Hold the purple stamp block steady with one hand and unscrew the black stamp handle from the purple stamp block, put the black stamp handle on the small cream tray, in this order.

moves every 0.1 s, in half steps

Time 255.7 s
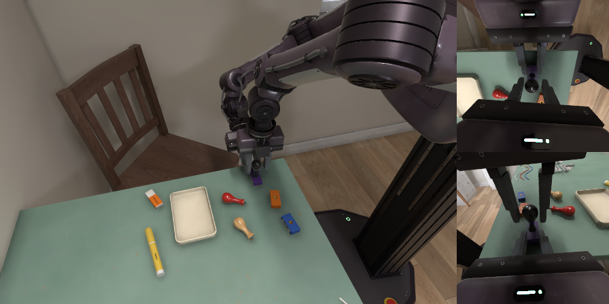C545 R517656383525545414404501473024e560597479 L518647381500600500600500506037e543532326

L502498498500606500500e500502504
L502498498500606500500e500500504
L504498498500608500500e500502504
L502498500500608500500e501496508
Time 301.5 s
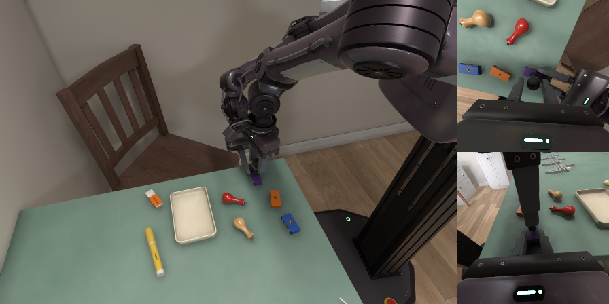C545 R517656383524545414404500473024e560597479 L518644381500600500465500593037e544529326

L502500498500604500500e498506498
L502498498500604500500e498506498
L502498498502606500500
L502500498500606500500e502498504
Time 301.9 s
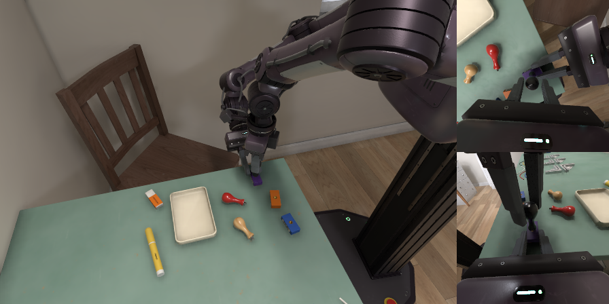C545 R517656383524545414404501473024e560597479 L518644381500600500542500591037e544529326

L502498500500604502500e498506500
L502498498500604500500e498506500
L502498498500604500500e500502502
L502500498500604500500e498506498
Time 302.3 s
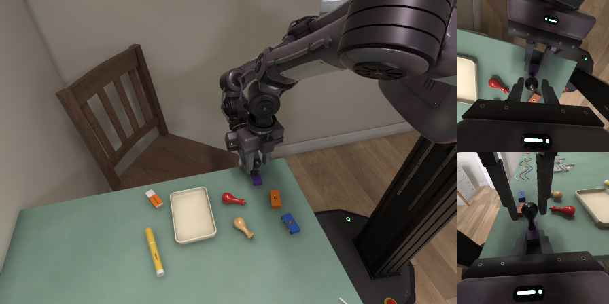C545 R517656383524545414404501473024e560597479 L518644381500600500591500542037e544529326

L502498498500604500500e498504500
L502498498500604500500e500502502
L502500498500606500500e500502502
L502498498500606500500e500500504
